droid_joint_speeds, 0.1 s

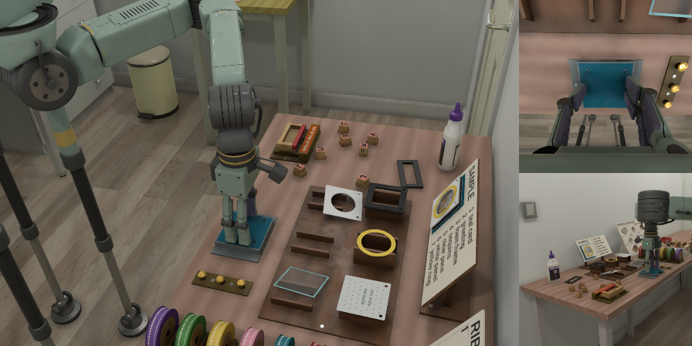R joints -59 97 95 127 87 82 -67, 609 -25 726, 0 0 -100, 0 -100 0, 64. Torso joints 561. Base. Camera 906 -689 1391, -29 74 -61, 95 31 -7

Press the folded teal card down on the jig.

[0.22, 0.08, -0.17, -0.32, -0.21, 0.12, 0.09, 0.33, 0.000, 0.000, 0.000, 0.00]
